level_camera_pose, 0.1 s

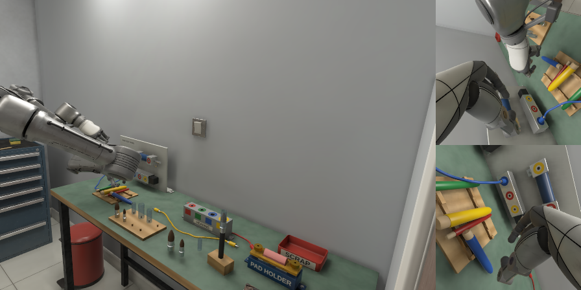R -434 479 1153, 46 88 -11, 32 -5 95, 17, tips 16 27 122, 17 74 124, 7 47 80, -11 43 71. L -558 323 1259, 37 77 53, -82 0 58, 13, tips 16 -29 122, 18 -71 123, 7 -47 80, -10 -44 71. Base. Camera 567, 1 22 98, 100 -6 0
R391620538546588489532495595017t500500500i500500500m500500500r500500500 L361581565537577553418500558013t500500500i500500500m500500500r500500500 B500500500

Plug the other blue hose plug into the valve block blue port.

R391620539546588489532495595016i500499500r500500499 L360581565537577552418500558013m500499500r500500499 B500475500
